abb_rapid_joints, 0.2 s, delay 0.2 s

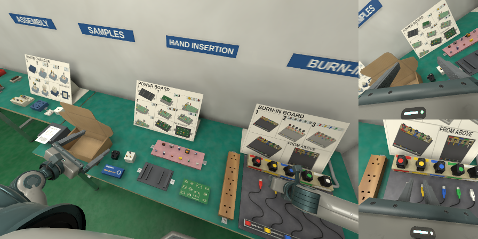R joints 44 59 -93 115 7 -58 -89, 532 -342 75, 58 -4 -81, -7 -100 0, 33. L joints -22 5 51 128 66 -65 113, 404 488 239, 91 -7 -42, -24 -90 -37, 128. Torso joints 945. Base. Camera 128 20 840, 64 18 -75, 27 -96 0
T_ROB_R: MoveAbsJ [44.1,59.0,-93.1,114.8,6.8,-58.3,-88.9], vmax, fine, tool0;
T_ROB_R: g_MoveTo 33.0;
T_ROB_L: MoveAbsJ [-22.3,4.7,51.3,127.9,65.6,-64.9,113.0], vmax, fine, tool0;
T_ROB_L: g_MoveTo 128.0;
Set_torso [945.2];
Set_base [0.0,0.0,0.0];

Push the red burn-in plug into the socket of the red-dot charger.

T_ROB_R: MoveAbsJ [38.8,54.4,-92.7,117.1,-3.7,-65.5,-83.6], vmax, fine, tool0;
Set_base [0.1,0.1,0.0];
